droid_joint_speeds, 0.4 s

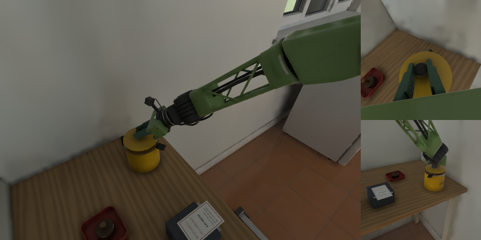R joints 10 44 90 100 24 61, 1110 -97 154, 77 26 -58, 32 -95 0, 26. Torso joints 552. Base. Camera 746 299 660, 32 -69 -65, -90 -43 1

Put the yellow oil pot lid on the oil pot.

[0.00, 0.02, 0.01, 0.09, 0.01, -0.09, 0.85, 0.000, 0.000, 0.000, 0.000]
